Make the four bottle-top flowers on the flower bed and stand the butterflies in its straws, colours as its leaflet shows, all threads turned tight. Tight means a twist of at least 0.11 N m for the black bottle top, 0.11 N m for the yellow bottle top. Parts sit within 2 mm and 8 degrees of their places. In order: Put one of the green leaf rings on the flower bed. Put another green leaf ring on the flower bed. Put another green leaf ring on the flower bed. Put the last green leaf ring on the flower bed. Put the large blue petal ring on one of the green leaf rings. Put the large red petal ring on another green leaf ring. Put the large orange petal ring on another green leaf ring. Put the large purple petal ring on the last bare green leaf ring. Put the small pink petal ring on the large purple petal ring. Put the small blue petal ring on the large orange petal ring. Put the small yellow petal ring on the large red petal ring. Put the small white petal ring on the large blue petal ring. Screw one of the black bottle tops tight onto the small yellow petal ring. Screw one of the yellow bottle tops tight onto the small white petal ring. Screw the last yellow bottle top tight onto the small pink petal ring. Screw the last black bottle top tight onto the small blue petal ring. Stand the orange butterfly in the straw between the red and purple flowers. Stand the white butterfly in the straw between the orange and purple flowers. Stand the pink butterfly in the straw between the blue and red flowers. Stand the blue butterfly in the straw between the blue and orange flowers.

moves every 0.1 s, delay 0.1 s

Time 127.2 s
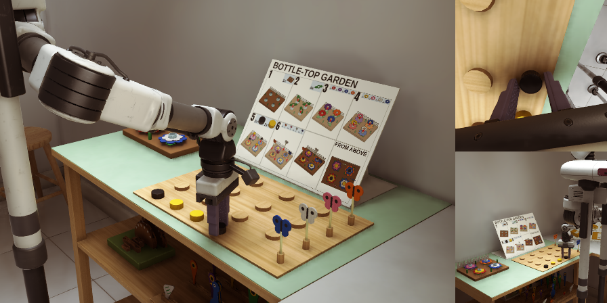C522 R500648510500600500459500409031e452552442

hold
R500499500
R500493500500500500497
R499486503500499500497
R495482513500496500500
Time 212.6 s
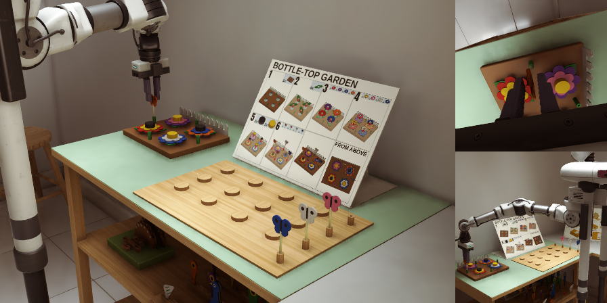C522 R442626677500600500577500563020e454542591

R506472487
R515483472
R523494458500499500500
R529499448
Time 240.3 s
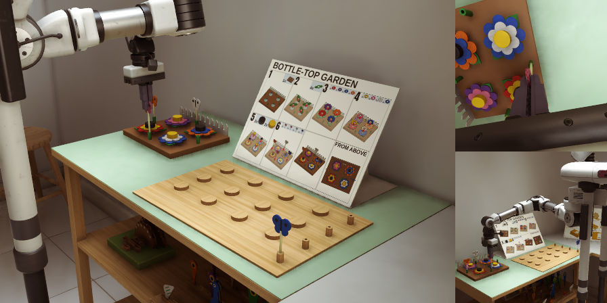C522 R444621639503600497423500436003e480542562

R498503501
hold
R499502501
R499502502
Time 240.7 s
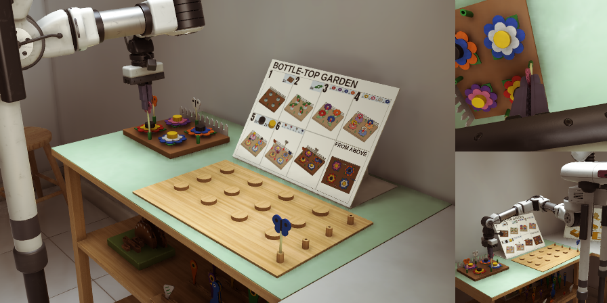C522 R444621639504600496423500436003e480541563

hold
R499503503
R500502502
R502502502
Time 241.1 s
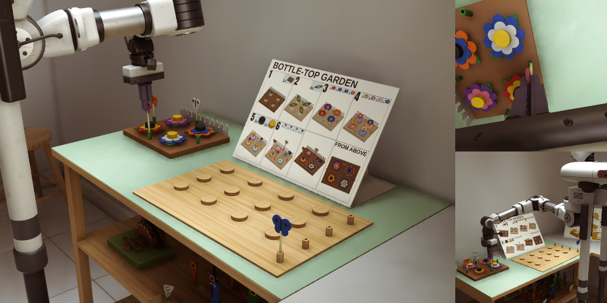C522 R443621640504600495423500436003e479542563

R502502501
R503502500
R503502499
R503502498
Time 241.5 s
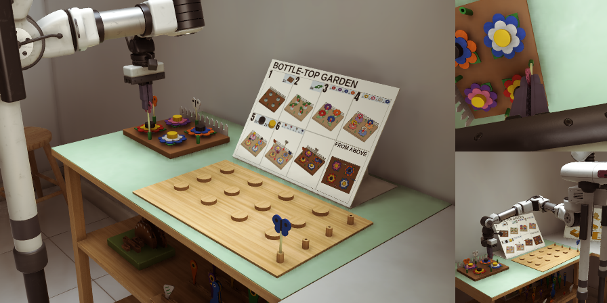C522 R444621640503600496424499436003e480542563

hold
R502502498
R501502497
hold
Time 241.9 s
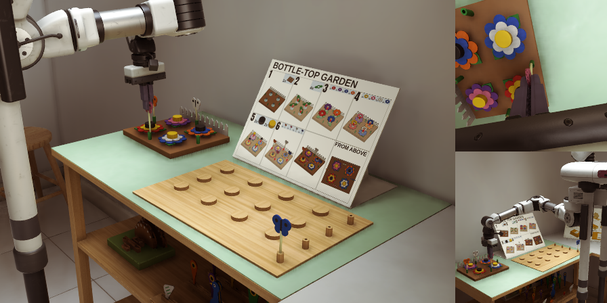C522 R444621639503600497423500436003e480542562

R499502497
hold
R498502499
R499501500
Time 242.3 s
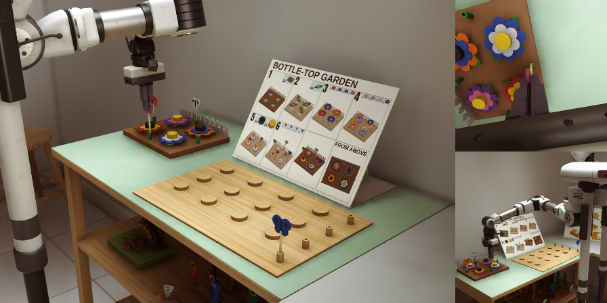C522 R444622638503600496423500436003e480542561

R500501500
R500502500501500500500
R500502500
R500502500
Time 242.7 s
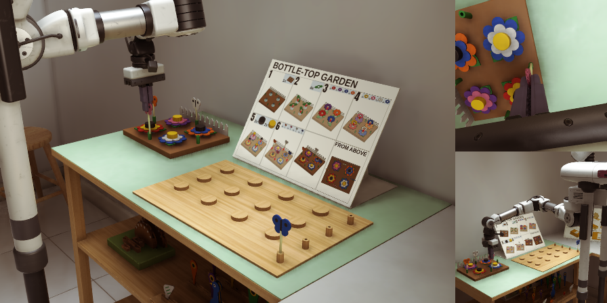C522 R444623638503600496423500436003e480542562

R500502501
R500502501501500500500
R500502500
R500502500
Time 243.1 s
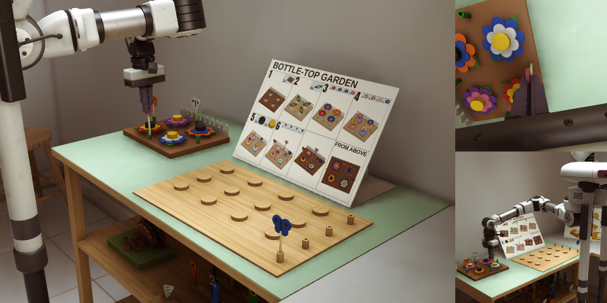C522 R444623638503600497423500436003e480542561

R500502501501500499500
R500502501
R500502501
R500502500
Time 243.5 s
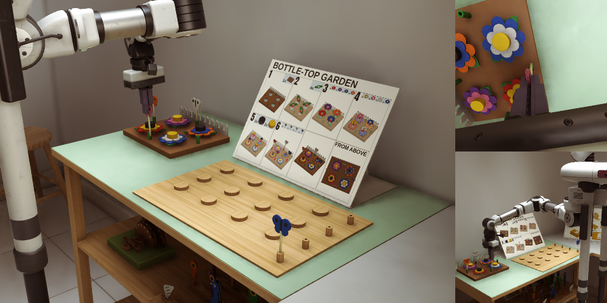C522 R444624638504600497423502436003e480542561

R500502500
R500502500
R500502500500500500500
R500503500
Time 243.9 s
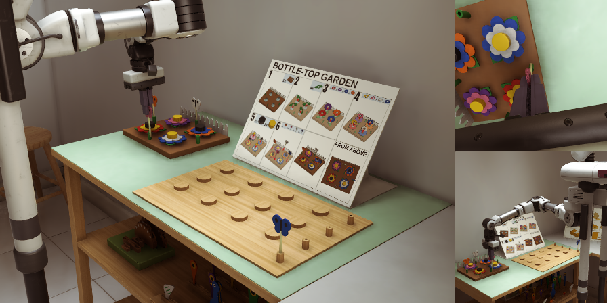C522 R444625638504600498423502436003e481543561

R501503500500500499500
hold
R500501500
R500502500
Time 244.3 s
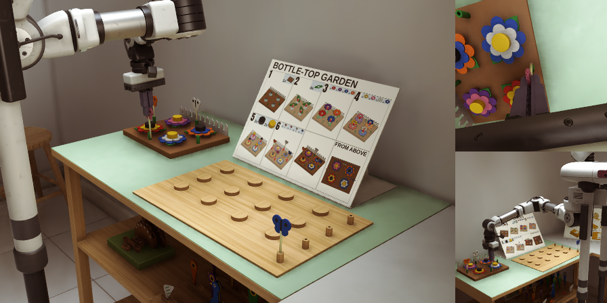C522 R444626638505600498423502436003e480543562

R500503500
R500502500501500500500
R500502500
R501502500
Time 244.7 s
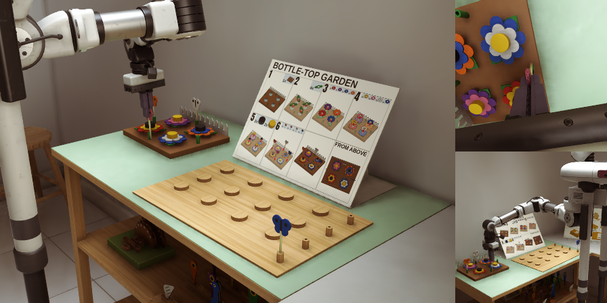C522 R444627638505600498423503436003e481544562

R500503501
R500502501501500500500
R500502500
R500503500
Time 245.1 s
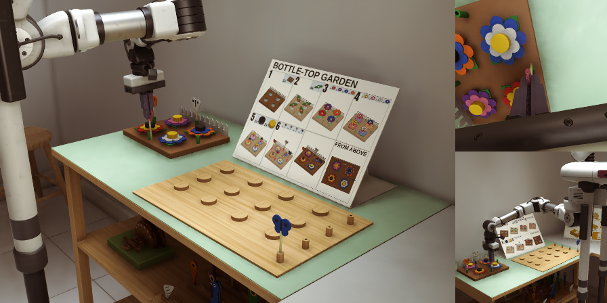C522 R445627638505600499423503436003e481544561

hold
R500504501
R500503501500500499500
R500503500
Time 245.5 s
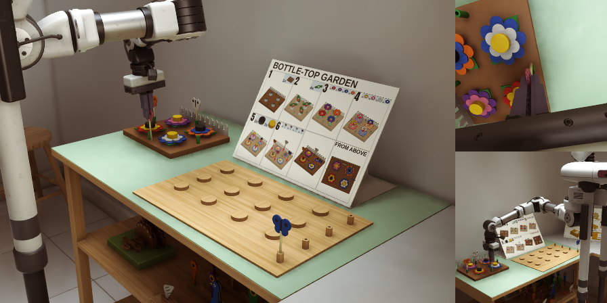C522 R445627638505600499423504436003e481544561

hold
R500501500500500500500
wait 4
R500501500500500500517
hold
hold
hold
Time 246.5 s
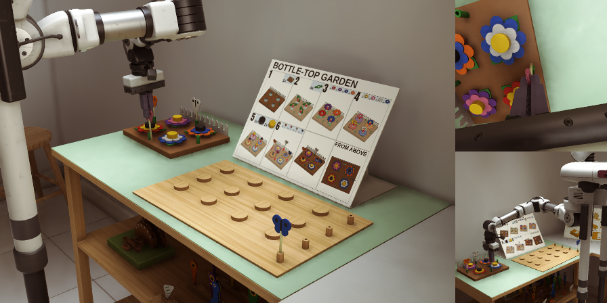C522 R444627638506600499423504436003e481544562

hold
hold
R500498501
R500491501
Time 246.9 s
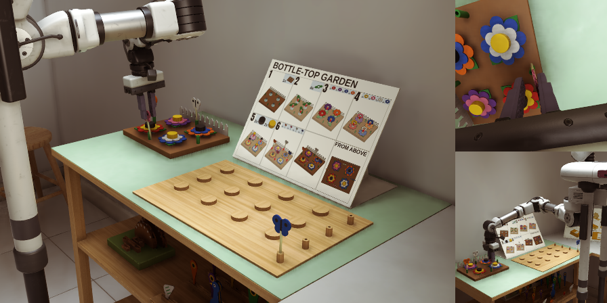C522 R445628638506600499423504436020e481544562

R499484499
R500475496
R504472490
R512480476
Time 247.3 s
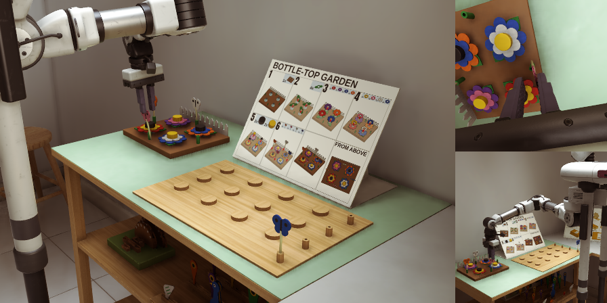C522 R444621638506600499423504436020e481540560

R521492462
R527498450499500501500
R530500443
R532500441500499501500
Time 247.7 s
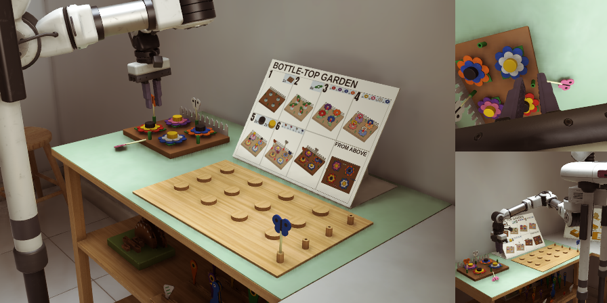C522 R452616623506600499423504436020e487535544

R532500441
R532500441499500501500
R532500441499500501500e497498432
R532500441499499501500e491497433
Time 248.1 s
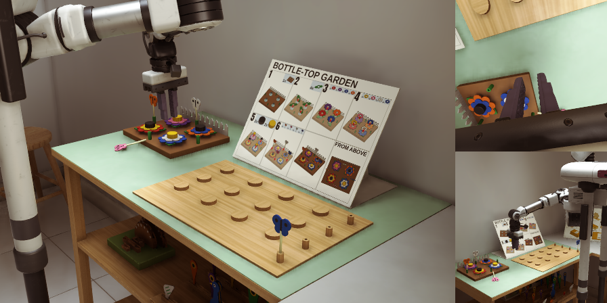C522 R466615597505600500424503435020e491532515

R531500441e485494435
R531500441e480494438
R532500441499500501500
R532500441
